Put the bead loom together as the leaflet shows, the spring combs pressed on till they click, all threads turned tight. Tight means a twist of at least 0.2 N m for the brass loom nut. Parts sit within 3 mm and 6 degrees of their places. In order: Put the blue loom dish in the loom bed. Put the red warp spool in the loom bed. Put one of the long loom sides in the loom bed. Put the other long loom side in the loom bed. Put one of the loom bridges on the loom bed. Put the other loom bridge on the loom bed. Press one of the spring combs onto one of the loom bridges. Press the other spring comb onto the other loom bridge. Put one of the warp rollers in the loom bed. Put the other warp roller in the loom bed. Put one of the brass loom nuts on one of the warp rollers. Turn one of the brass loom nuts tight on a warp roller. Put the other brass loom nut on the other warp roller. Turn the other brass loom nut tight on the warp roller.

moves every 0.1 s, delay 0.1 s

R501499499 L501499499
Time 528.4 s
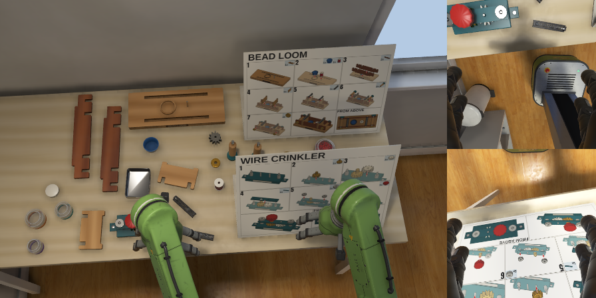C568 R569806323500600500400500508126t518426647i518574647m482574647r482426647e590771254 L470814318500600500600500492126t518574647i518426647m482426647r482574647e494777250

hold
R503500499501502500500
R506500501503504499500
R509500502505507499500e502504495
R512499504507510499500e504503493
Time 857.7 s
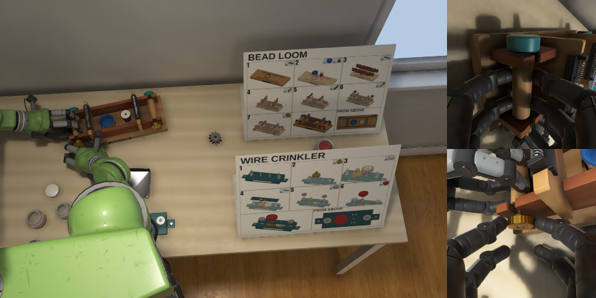C568 R396856397443563553580556520029t519477647i518523647m482522646r482478646e462807293 L392854415575564519562423515016t519516645i518485645m482485645r482516645e355784333

R499500500503500490500 L500503498499500503500e503505497
R499500499505500479500 L501503498498500507500
R499500499508500467500 L502502498497500512500
R499500499510500457500 L503502498496500515500
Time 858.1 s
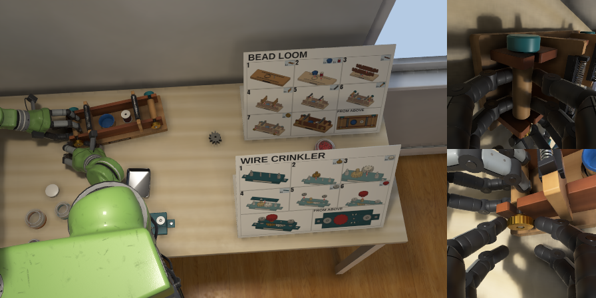C568 R396857397457570556590538522029t519477647i518522647m482523646r482477646e463806296 L392854415570569518567428516016t518516645i518485645m482485645r482516645e357784332

R500499500513500450500 L503502498495500517500
R500498501514500449500t499505500i500495500m500496500r500504500 L503502498495500518500
R500498501513501451500 L503502498496500517500
R499498500510501460500t500505500i500499500m500496500r500504500 L502502498497500514500
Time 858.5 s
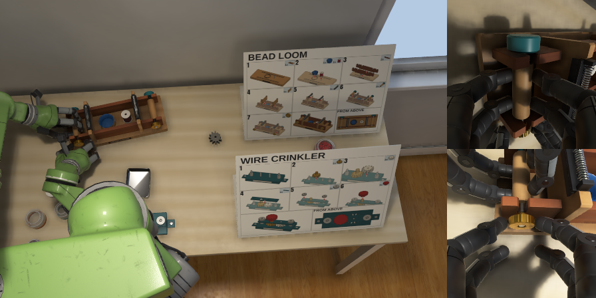C568 R398857397507572569592469523025t518480647i518521647m482521646r482478646e453806309 L392854415552584513582446520016t518516645i518485645m482485645r482516645e363781332

R499498499507500471500t500500499m500496500r500504500 L501502498497500510500
Rt500507498i500490497m500493498r500506498 L501503498
R501500499499500502500t500513495i500480493m500486494r500514495 L500503498500500500500
R501501499495501519500t500515494i500478491m500484493r500516493 L500504497501500494500
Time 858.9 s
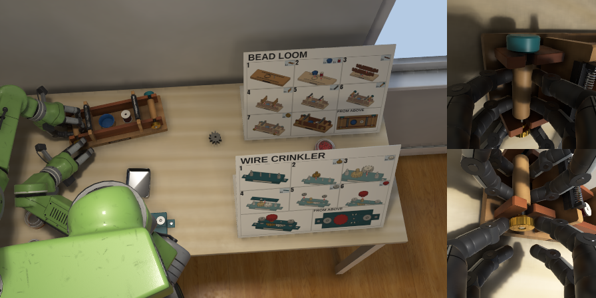C568 R398856398529560575577439519023t518481647i518520647m482514645r482485645e447807312 L392854415543590511587456521016t518516645i518485645m482485645r482516645e365780333

R501501499491500533500t500510496i500486495m500496498r500505498 L499504497502500489500
R501501499488500543500t500507497i500489496m500504502r500496501 L498505497503501486500
R501501498487500550500t500508497i500486495m500503501r500497501 L498505497504501483500
R501501498487500551500t500510497i500483495m500498500r500501500 L498505497504500482500
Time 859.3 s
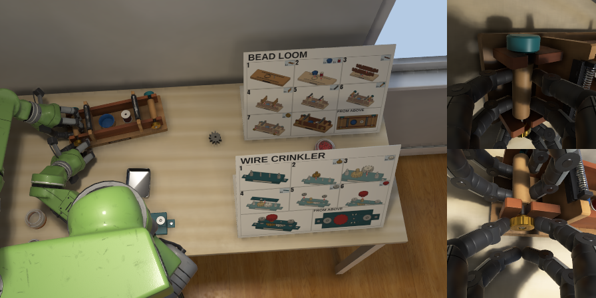C568 R397857397496575566596485524022t518482646i518520647m482509643r482491642e460805304 L392854415556581514579442519016t519516645i518485645m482485645r482516645e360782332

R501501499488500548500t500512496i500481493m500494498r500505498 L498505497504500483500
R501500500491500540500t500506498i500490497m500498499r500502499 L498505497503500487500
R501500500494500529500t500500499i500501500m500502501r500498501 L499505498502500491500
R501500500t500499500m500504501r500497501 L499504498
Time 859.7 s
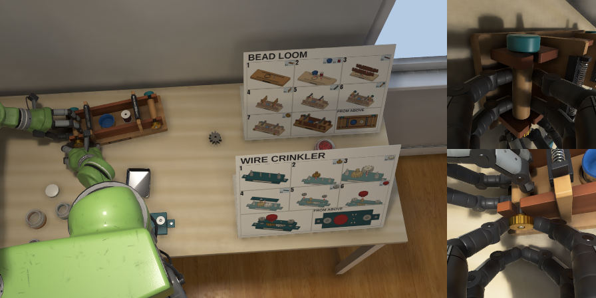C568 R396856397450567555586547521022t519481647i518519647m482507642r482492642e462806294 L392854415572567518565426515016t518516645i518485645m482485645r482516645e356784333

R500500500501500498500t500499500i500502500m500504501r500496501 L500503498500500501500
R500500499505500482500t500499499i500503499m500504500r500496500 L501503498498500506500
R499501499508500468500t500499499i500503500m500504500r500496500 L502502498497500511500
R500501499510500457500i500501500r500498500 L502502498496500515500
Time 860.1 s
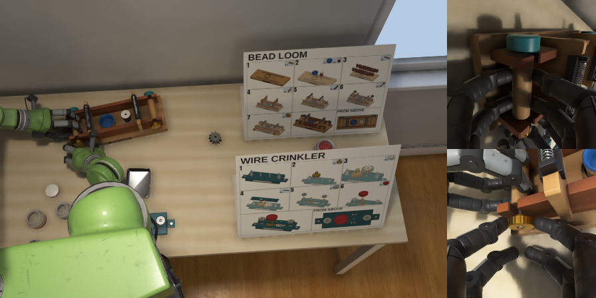C568 R396857397456570556590538523028t519479646i518522646m482511643r482488643e463805296 L392854415570569517567428516016t518516645i518485645m482485645r482516645e357783333

R500499500513500450500t500499500m500502500r500498500 L503502498496500517500
R500498501514501448500t500503501i500495500m500504504r500497504 L503502498495500517500
R499498501513501451500 L503502498496500517500t500481491i500528486r500469484
R499498500510501460500t500504500i500495500 L502502498496500514500
